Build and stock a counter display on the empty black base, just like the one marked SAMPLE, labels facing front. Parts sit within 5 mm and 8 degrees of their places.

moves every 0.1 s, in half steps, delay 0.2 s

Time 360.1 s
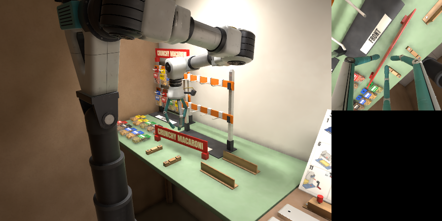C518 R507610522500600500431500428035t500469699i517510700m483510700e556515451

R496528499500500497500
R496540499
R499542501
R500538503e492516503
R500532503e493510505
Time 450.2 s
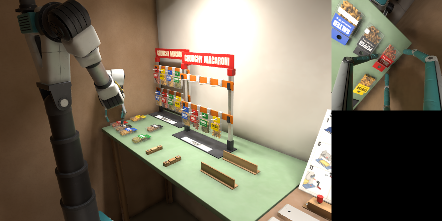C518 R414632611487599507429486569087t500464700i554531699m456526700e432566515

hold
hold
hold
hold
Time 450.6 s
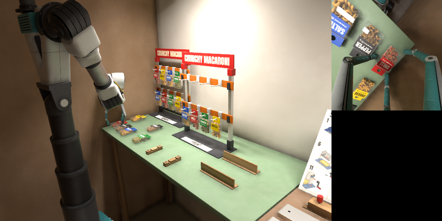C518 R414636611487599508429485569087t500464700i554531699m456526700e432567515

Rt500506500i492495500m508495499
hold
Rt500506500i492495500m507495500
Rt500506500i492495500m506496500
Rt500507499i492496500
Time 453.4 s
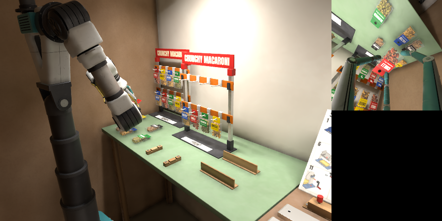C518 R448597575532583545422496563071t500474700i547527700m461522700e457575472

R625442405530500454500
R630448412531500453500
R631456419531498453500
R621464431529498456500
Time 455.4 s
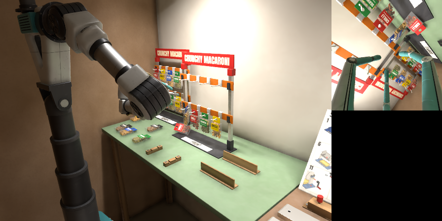C518 R504578550566530568426515565061t500473699i543525700m469517699e485543418

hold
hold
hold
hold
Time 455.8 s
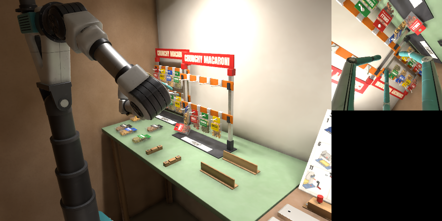C518 R504578550566530568426515565061t500473699i543525700m469517699e485543418

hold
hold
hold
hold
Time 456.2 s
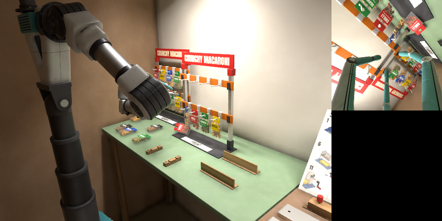C518 R504578550566530568426515565061t500473699i543525700m469517699e485543418

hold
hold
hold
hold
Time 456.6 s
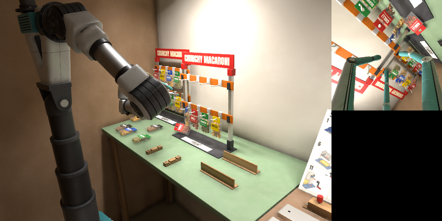C518 R504578550566530568426515565061t500473699i543525700m469517699e485543418

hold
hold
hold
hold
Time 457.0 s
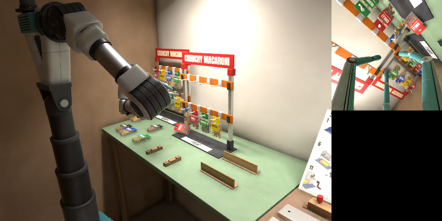C518 R504578550566530568426515565061t500473699i543525700m469517699e485543418

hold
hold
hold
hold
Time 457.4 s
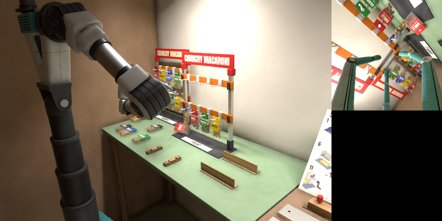C518 R504578550566530568426515565061t500473699i543525700m469517699e485543418

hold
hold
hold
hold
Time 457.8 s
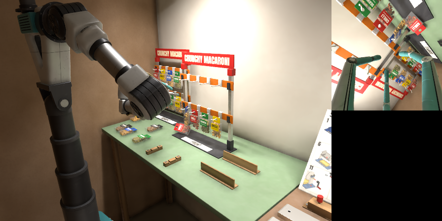C518 R504578550566530568426515565061t500473699i543525700m469517699e485543418

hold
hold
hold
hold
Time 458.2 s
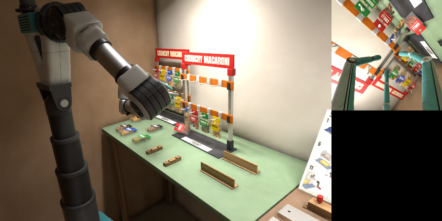C518 R504578550566530568426515565061t500473699i543525700m469517699e485543418

hold
Rt500494500i508505500m498502501
hold
Rt500494500i508505500
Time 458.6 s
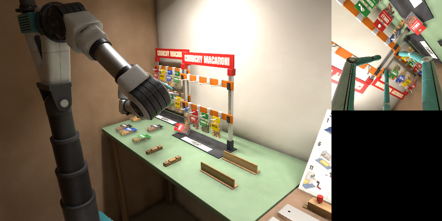C518 R504578550566530568426515565062t500473699i543525700m469517699e485543418

Rt500494500i508505499
Ri508505499
Ri508504499
hold
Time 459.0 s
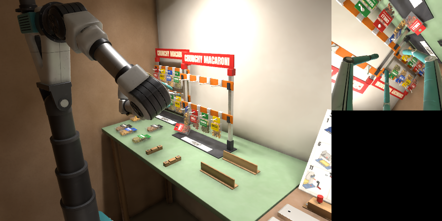C518 R504578550566530568426515565078t500464699i555532699m468519700e485543418

Ri504502500
hold
Ri503501501
Ri503501500
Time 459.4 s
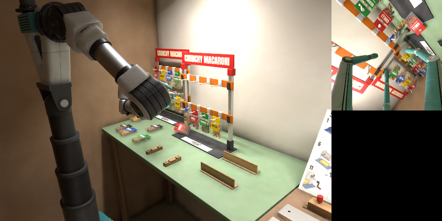C518 R504578550566530568426515565085t500462699i561535699m468519700e485543418

Ri503502500
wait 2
R478498491491494492500
R459500482481488486500
R433502467468482476500
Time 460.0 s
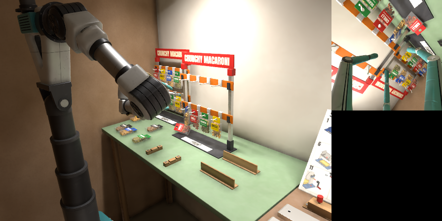C518 R504578550566530568426516565088t500462699i565538699m468519700e485543418

R414502458457476470500
R404504454450472466500
R403506456447468463500
R411514461445466462500e499490489
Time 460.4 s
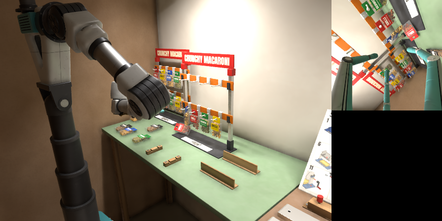C518 R494579545563534569423535553088t500462699i565538699m468519700e485542416

R422520468447466461500e503492494
R439526478447464461500
R453534487447462461500
R469540496450460460500
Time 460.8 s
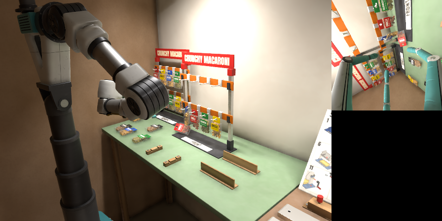C518 R480582539559542569426563525088t500462699i565538699m468519700e484541414

R482546505450460460500
R495554512451458462500
R507558519451458462500
R517564526451456462500
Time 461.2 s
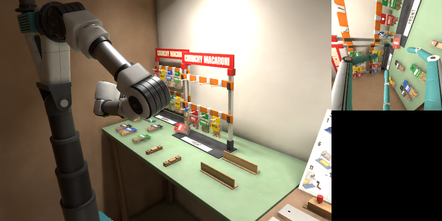C518 R475589538554549569441580490088t500462699i565538699m468519700e485541416

R529570534453454463500
R542578546453452463500
R554586554454452464500
R567590560457452464500
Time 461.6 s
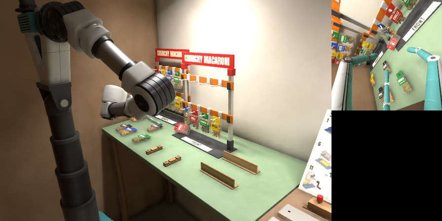C518 R478600542549556567464583457088t500462699i565538699m468519700e488541420

R576592562461454468500
R580584561470464476500e531492555
R577570555479476484500
R566552543
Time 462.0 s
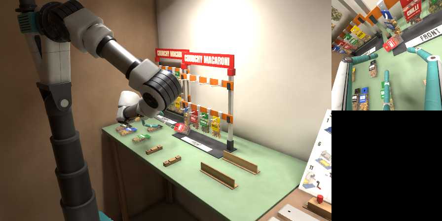C518 R488616552543562565494574433088t500462699i565538699m468519700e493540428

R548536530
R529520518
hold
hold
